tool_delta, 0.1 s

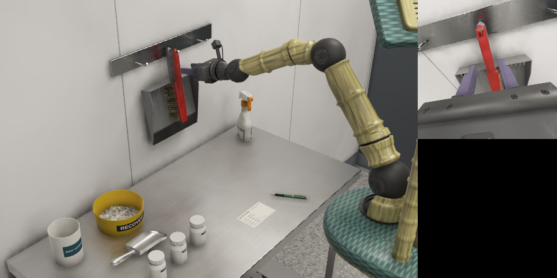R -73 737 1729, -73 23 64, 66 0 75, 42. Camera 1181, 0 51 86, 100 1 0

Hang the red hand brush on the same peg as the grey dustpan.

R494499470500484499500
